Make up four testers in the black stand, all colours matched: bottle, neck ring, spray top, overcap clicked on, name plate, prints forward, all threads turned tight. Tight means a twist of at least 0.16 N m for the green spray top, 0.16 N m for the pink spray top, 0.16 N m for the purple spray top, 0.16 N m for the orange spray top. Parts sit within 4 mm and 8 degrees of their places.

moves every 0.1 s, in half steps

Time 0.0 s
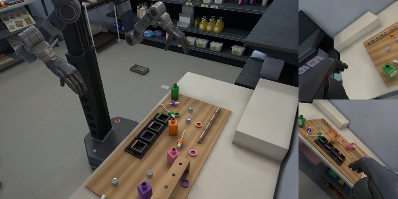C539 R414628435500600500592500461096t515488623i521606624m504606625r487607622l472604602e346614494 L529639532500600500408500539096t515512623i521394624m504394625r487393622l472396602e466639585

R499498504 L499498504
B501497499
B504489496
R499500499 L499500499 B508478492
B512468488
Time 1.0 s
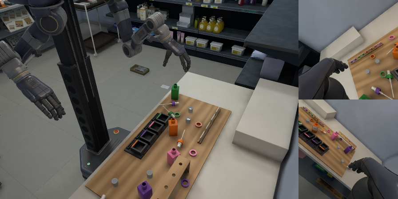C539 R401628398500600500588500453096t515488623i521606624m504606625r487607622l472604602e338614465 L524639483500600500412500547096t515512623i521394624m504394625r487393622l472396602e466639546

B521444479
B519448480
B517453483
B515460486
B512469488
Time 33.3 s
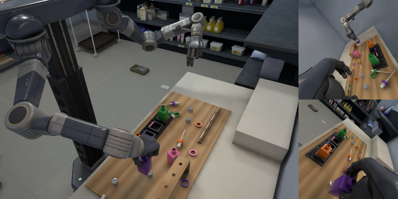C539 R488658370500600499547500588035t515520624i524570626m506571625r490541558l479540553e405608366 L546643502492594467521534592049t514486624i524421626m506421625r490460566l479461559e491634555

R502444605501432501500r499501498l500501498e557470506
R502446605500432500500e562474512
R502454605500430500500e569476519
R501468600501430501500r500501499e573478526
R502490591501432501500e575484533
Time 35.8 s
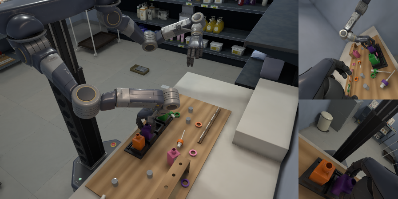C539 R489679421501600500416501555035t515520624i524570626m506571625r490542556l478542551e442612390 L546643502492594466521534592049t514486624i524421626m506421625r490460566l479461559e491634555

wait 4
R496500499
hold
hold
hold
Rt501509499i500495499m500496499
Rt500501500i500499500m500499500
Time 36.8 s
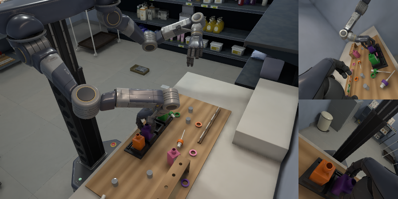C539 R488679421501600500416501555036t515520624i524570626m506571625r490542556l478542551e441612390 L546643502492594466521534592049t514486624i524421626m506421625r490460566l479461559e491634555

Rt500499500i500502500m500502500
Rt500498500i500503500m500503500
Rt500497500i500504500m500504500
Rt500495500i500507500m500506500r500499502l500499501
Rt500497500r500497503l500499504
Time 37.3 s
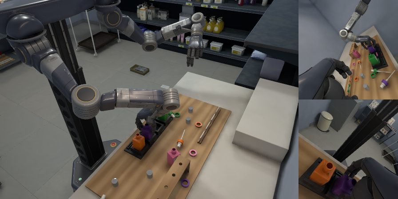C539 R488679421501600500416501555044t515516624i524575626m507575625r490542556l478541551e441612390 L546643502492594466521534592049t514486624i524421626m506421625r490460566l479461559e491634555

Rt500499500r500498506l500499503
Rr500499504l501499505
Rr500500503
R499484499r500500502l500500503
R499458499r500500502l500500502e501478490
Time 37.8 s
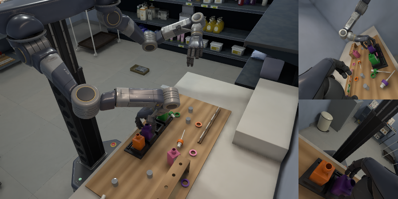C539 R489678421501600500416501555049t515515624i524579626m507578625r490540563l478540557e441611390 L546643502492594466521534592049t514486624i524421626m506421625r490460566l479461559e491634555

R492442489501510501500r500500502e490474476
R480442472503524503500r500500502e471482462
R468448447506542506500r500500502l501500501e447494449
R455458426508560509500e421504440
R448466413511568509500e401510440
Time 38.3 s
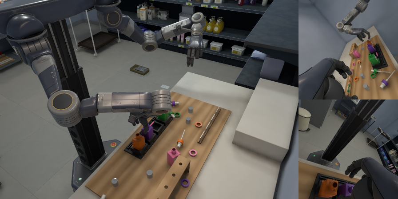C539 R481663408497600505443494582049t515515624i524579626m507578625r490540566l479540559e430608377 L546643502492594466521534592049t514486624i524421626m506421625r490460566l479461559e491634555

R445468411513570507500e396514448
R445466411513572504500e390516460
R447466412514572503500l500499500e388514470
R447468412513572502500e391512481
R445466413514570500500e393514494
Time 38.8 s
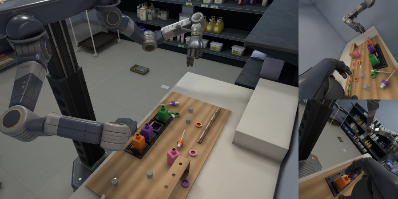C539 R468654383502598518508481598049t515515624i524579626m507578625r490540566l479539559e398612366 L546643502492594466521534592049t514486624i524421626m506421625r490460566l479461559e491635555

R445466413514570497500e395514502
R445468413513572496500e398514511
R445468416511570494500e405516521
R445468419510566493500e416516526
R454472433509558494500e432512525
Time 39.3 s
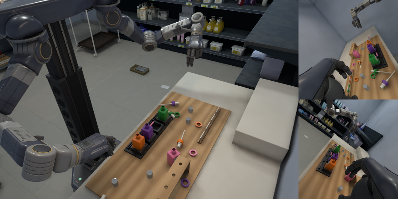C539 R454645359521595523565469570049t515515624i524579626m507578625r490540566l479539559e370616369 L546643502492594466521534592049t514486624i524421626m506421625r490460566l479461559e491634555

R468480450506544494500e453508521
R480488472503526497500
R492496489
hold
R499498501499500499500
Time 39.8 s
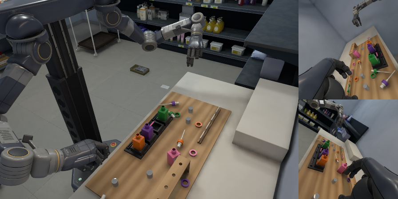C539 R452643353526594521575466557049t515515624i524579626m507578625r490540566l479539559e363618373 L546643502492594467521534592049t514486624i524421626m506421625r490460566l479461559e491634555

hold
hold
hold
R500500503
R501500504
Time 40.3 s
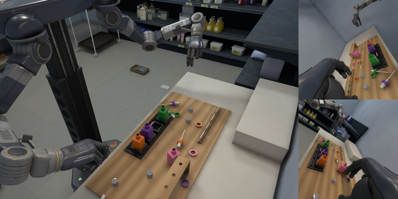C539 R452643354527594521575466557049t515515624i524579626m507578625r490540566l479539559e363618373 L546643502492594467521534592049t514486624i524421626m506421625r490460566l479461559e491634555

hold
hold
hold
B500500503
B500498510
B501496521
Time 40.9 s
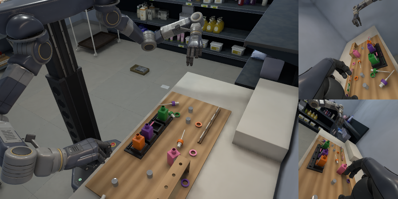C539 R454643355526594521573466559049t515515624i524579626m507578625r490540566l479539559e364618372 L545643505493594466519534592049t514486624i524421626m506421625r490460566l479461559e490634556

B502495533
B503493543
B503492552
B503491560
B503490566
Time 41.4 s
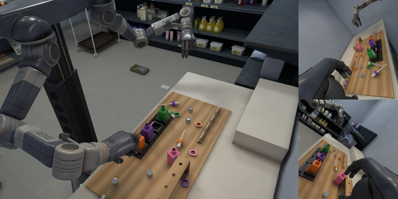C539 R479643363522594526561466572049t515515624i524579626m507578625r490540566l479539559e385618364 L539643528500594466501534594049t514486624i524421626m506421625r490460566l479461559e476634566

B504488571
B505488575
B505488576
B504488576
B504488575
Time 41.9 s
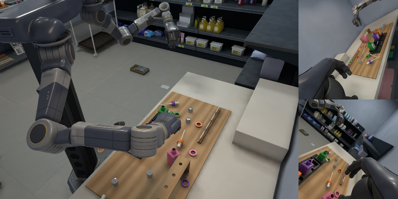C539 R511643384513594531537466586049t515515624i524579626m507578625r490540566l479539559e420618358 L521643559509594467474534590049t514486624i524421626m506421625r490460566l479461559e450634578

B504489572
L496498501 B504490566
B503491559
B503492551
B502493543
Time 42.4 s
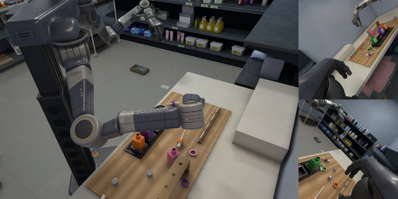C539 R531643407506594533517466593049t515515624i524579626m507578625r490540566l479539559e451618361 L501643580517594470454534582049t514486624i524421626m506421625r490460566l479461559e427634582

B502495533
B501497521
B500498510
hold
hold
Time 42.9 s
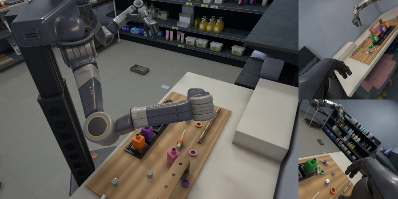C539 R535643413504594534511466593049t515515624i524579626m507578625r490540566l479539559e459618363 L495643584519594471449534579049t514486624i524421626m506421625r490460566l479461559e419634582

hold
hold
R487508487494486500500t500502500i500498500m500499500
R475518469487468501500t500505500i500495500m500495500
R464528454482454498500t500505500i500494500
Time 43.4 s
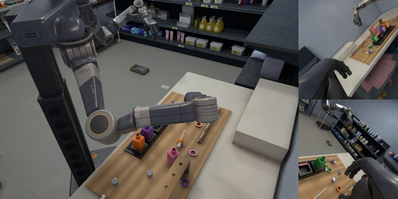C539 R532645410500596529501471596045t515516625i524577626m507577625r490540566l479539559e461616363 L496643584518594471449534579049t514486624i524421626m506421625r490460566l479461559e419634582

R457534447477444497500t500505500i500494500m500495500e528466497
R452536443476438496500t500501500i500498500m500499500e523462495
R451536442476438493500t500506499i499497499m500497499r500500499e517448486
R451538442476440490500t500502500i500499500m500499500r500500501e504438479
R454536445479444490500t500505499i500497499m500498499r500501500e497438480
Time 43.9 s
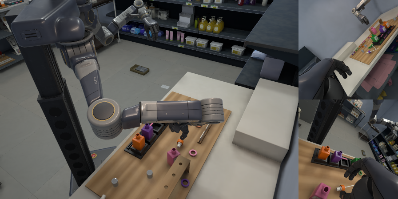C539 R521656393497600506447493585033t515523624i523571625m506572625r490540565l479539559e465604360 L496643584518594471449534579049t514486624i524421626m506421625r490460566l479461559e419634582

R468532464487462493500t500499500i500501500m500501500r500500501e499466490
R485528484494482497500i500501500m500500501e499492499
R493518496499494499500m500500501e501504501
hold
hold
hold
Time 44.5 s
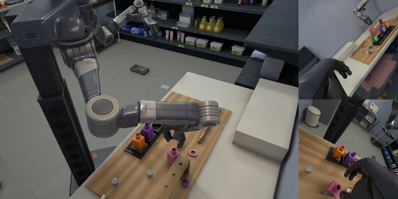C539 R516662388500600500432500573034t515522624i524571625m507571625r490540566l479539559e464600359 L496643584518594471449534579049t514486624i524421626m506421625r490460566l479461559e419634582

R497516500500502500500
R497534500499504499500
R497540500
R497536500
R499534501
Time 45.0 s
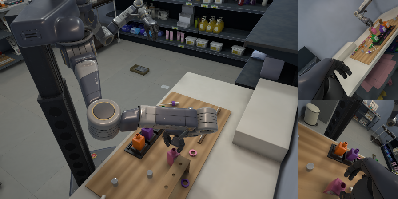C539 R516670388500600500434501575034t515522624i524571625m507571625r490540566l479539559e464604360 L496643584518594471449534579049t514486624i524421626m506421625r490460566l479461559e419634582

R497530500t500503500i500496500m500496500
R497516500t500504500m500495500
R497504500500500500500i500496500m500495500
Rt500504500i500496500m500495500
Ri500496500m500495500
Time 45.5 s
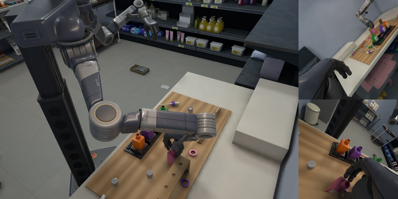C539 R516674388500600500434500575024t515526624i524566625m506565625r490540566l479539559e464607361 L496643584518594471449534579049t514486624i524421626m506421625r490460566l479461559e419634582

Rt500503500i500495500m500495500
Rt500503500i500495500m500495500
Rt500504500i500495500m500495500
Ri500495500m500494500
Rt500499500i500495500m500500499
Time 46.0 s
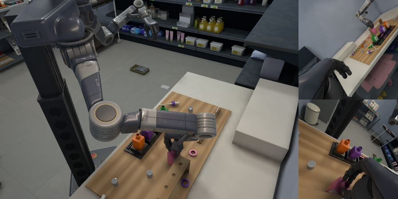C539 R516674388500600500434500575014t515530624i524559625m507559626r490540566l479539559e464607361 L496643584518594471449534579049t514486624i524421626m506421625r490460566l479461559e419634582

Ri500495500
Rt500503500i500499500m500497499
Rt500509498i499498499m500494499r500501499
Rt501513497i499497498m499493498r500500497l501500497
R500496500i499496498
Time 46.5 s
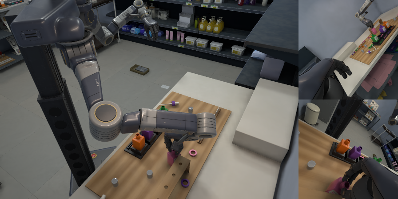C539 R516674388500600500434500575012t515530624i524557625m507558626r490540565l479539559e464607361 L496643584518594471449534579049t514486624i524421626m506421625r490460566l479461559e419634582

R499478499i499495498m499493497r500500497e504484496
R497458500r500500497l501500497e500472492
R497448500r500500497
R496450501500502500500
R494458511500516500500t500512497r500500497l500500498
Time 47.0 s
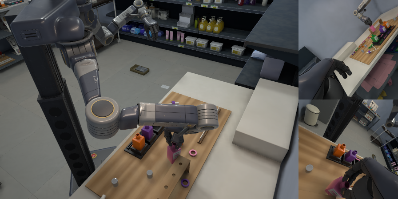C539 R516664388500600500434500575011t516530624i524557625m506557625r490540561l480539554e463601359 L496643584519594471449534579049t514486624i524421626m506421625r490460566l479461559e419634582

R490468524500534500500
R486472537500552500500r500501497l500501498e451506484
R481472549500566500500m500493497e435510483
R478472552500572500500t500513496i499494498l500501499e428510484
R477470554503572500500t500515496m500492497r499501499l500501499e424510488
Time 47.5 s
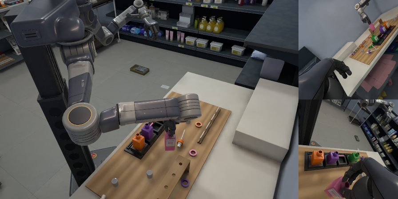C539 R512656398500600499479501598011t516531625i524557625m506557625r491540557l479540552e448603354 L496643584518594471449534579049t514486624i524421626m506421625r490460566l479461559e419634582

R478470555503574500500i499493498e425506492
R481472555501574499500t500515495m500491496r499501499l500501499e427500494
R480472554500574500500r500502499
R478472552500574500500
R480474551501570499500
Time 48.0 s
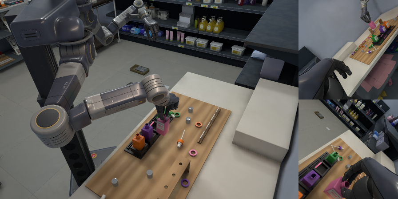C539 R507649412499600499541501591011t516531624i524556625m507557626r490542556l478541551e430601352 L496643584518594471449534579049t514486624i524421626m506421625r490460566l479461559e419634582

R480478548501568499500
R481486544501566501500e496492499
R484496541501564501500e514514500
R486506539500566500500
R487516538500570500500
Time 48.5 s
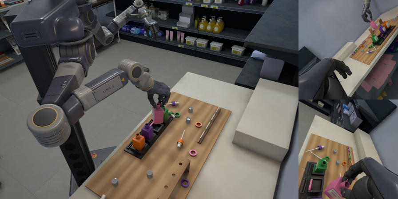C539 R502646425499600499590501544011t516531624i524556625m507557626r490543556l478541551e431602352 L495643584518594471449534579049t514486624i524421626m506421625r490460566l479461559e420634582

R488528534501574499500
R490538530500574497500
R490546527499574499500
R490552524499572501500
R491550520499560501500
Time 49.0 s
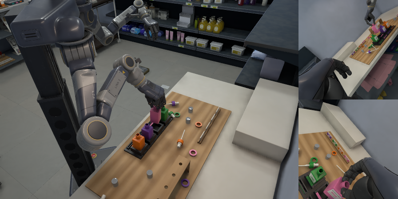C539 R499657434500600501597500476011t516531624i524556625m507557626r490543556l478541551e453626366 L496643584518594471449534579049t514486624i524421626m506421625r490460566l479461559e419634582

R491542511497540500500
R493530504497522500500
R496516501499510501500
Rt501515496i498494498m498490495l500501500
hold
